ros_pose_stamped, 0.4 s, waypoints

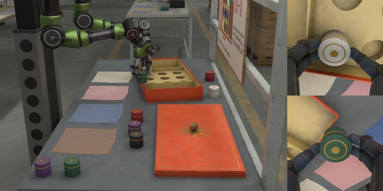R 420 -59 941, 0 0 -100, -57 -82 0, 44, tips 0 -31 145, 12 30 146, -12 30 146. L 404 286 866, 0 0 -100, 37 -93 0, 44, tips 0 31 145, 12 -31 146, -12 -30 147. Base. Camera 656 -1844 1480, -12 93 -34, 99 12 -2
right_pose: {position: {x: 0.4201, y: -0.0595, z: 0.9412}, orientation: {x: 0.954, y: -0.299, z: -0.001, w: 0.001}}
right_gripper: {position: 0.0441}
right_thumb: {thumb_x: 0.0000, thumb_y: -0.0314, thumb_z: 0.1449}
right_index: {index_x: 0.0115, index_y: 0.0298, index_z: 0.1465}
right_middle: {middle_x: -0.0115, middle_y: 0.0299, middle_z: 0.1463}
left_pose: {position: {x: 0.4040, y: 0.2859, z: 0.8656}, orientation: {x: 0.982, y: 0.191, z: 0.002, w: 0.000}}
left_gripper: {position: 0.0442}
left_thumb: {thumb_x: 0.0000, thumb_y: 0.0306, thumb_z: 0.1451}
left_index: {index_x: 0.0115, index_y: -0.0310, index_z: 0.1465}
left_middle: {middle_x: -0.0115, middle_y: -0.0303, middle_z: 0.1465}
base: {forward: 0.0000, left: 0.0000, turn_left: 0.000}

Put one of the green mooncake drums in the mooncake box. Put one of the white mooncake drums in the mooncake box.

right_pose: {position: {x: 0.4201, y: -0.0595, z: 0.9415}, orientation: {x: 0.954, y: -0.299, z: 0.000, w: 0.001}}
right_gripper: {position: 0.0297}
right_thumb: {thumb_x: 0.0000, thumb_y: -0.0167, thumb_z: 0.1415}
right_index: {index_x: 0.0115, index_y: 0.0181, index_z: 0.1437}
right_middle: {middle_x: -0.0115, middle_y: 0.0165, middle_z: 0.1427}
left_pose: {position: {x: 0.4038, y: 0.2860, z: 0.8551}, orientation: {x: 0.982, y: 0.191, z: 0.002, w: 0.000}}
left_gripper: {position: 0.0292}
left_thumb: {thumb_x: 0.0000, thumb_y: 0.0164, thumb_z: 0.1417}
left_index: {index_x: 0.0115, index_y: -0.0180, index_z: 0.1435}
left_middle: {middle_x: -0.0115, middle_y: -0.0175, middle_z: 0.1436}
base: {forward: 0.0000, left: 0.0001, turn_left: 0.000}
